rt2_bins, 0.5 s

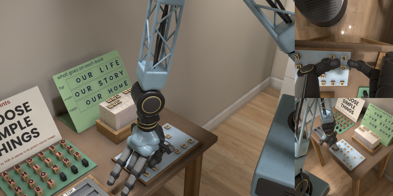R 504 126 819, 1 4 -100, 29 96 4, 17, tips 0 -21 157, 30 122 159, 0 19 160, -30 125 157. Camera 131 787 1608, 40 -73 -56, -88 -47 -2

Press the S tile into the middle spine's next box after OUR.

0 129 129 113 127 129 128 227 128 128 128 128 128 128 128 127 128 128 128 128
